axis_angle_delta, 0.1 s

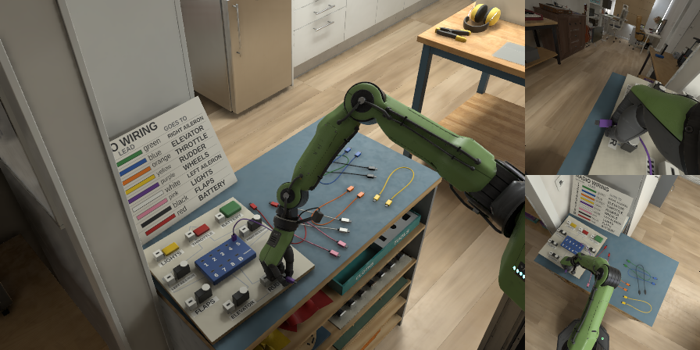R 474 -373 911, -12 28 -95, 96 27 -4, 0, tips 15 39 125, 17 54 126, 6 43 75, -10 40 66. Base. Camera 824 313 1941, -30 -69 -66, -90 44 -4

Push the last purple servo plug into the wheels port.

position: 0.0 0.0 0.3; rotation: 0.81 0.11 0.57 0.9; gripper: 0.0; thumb: 0.0 0.4 -0.2; index: 0.1 -0.5 -0.1; middle: 0.0 0.0 -0.1; ring: 0.0 0.0 0.1
base: 0.0 0.0 0.0
